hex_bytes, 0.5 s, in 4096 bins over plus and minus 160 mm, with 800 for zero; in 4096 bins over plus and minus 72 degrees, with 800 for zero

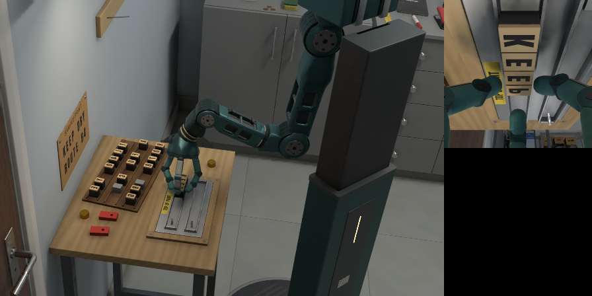R -43 1193 1452, -5 90 -43, 81 -22 -55, 37, tips 0 -28 152, 24 14 153, -22 13 152. Base. Camera 1239, 4 58 81, 100 -7 0

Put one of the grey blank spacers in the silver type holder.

73A7BB7108037FE807BC9800800800800800800800800800800800800
